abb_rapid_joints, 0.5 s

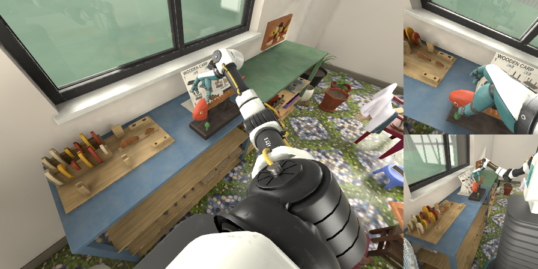R joints 38 48 70 66 -81 -7, 539 -508 270, 0 34 -94, 100 1 0, 77, tips 15 -4 124, 21 99 125, 5 77 121, -10 40 66, -21 39 59. Torso joints 440. Base. Head -43 49. Camera 49 -59 740, 48 -44 -76, -68 -73 0
MoveAbsJ [37.9,48.3,70.1,65.5,-80.7,-6.5], vmax, fine, tool0;
g_MoveTo 76.8;
Set_thumb [14.9,-3.9,124.2];
Set_index [20.9,98.9,125.3];
Set_middle [5.1,77.0,120.5];
Set_ring [-9.6,40.5,66.0];
Set_little [-21.1,38.5,59.2];
Set_torso [439.9];
Set_base [0.0,0.0,0.0];
Set_head [-43.0,49.0];

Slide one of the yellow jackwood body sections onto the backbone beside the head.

g_MoveTo 71.5;
Set_thumb [14.9,-12.3,123.2];
Set_index [15.1,105.1,123.4];
Set_middle [6.3,44.0,74.7];
Set_ring [-9.6,40.6,65.6];
Set_little [-20.6,38.4,58.9];
Set_base [0.1,0.0,0.0];
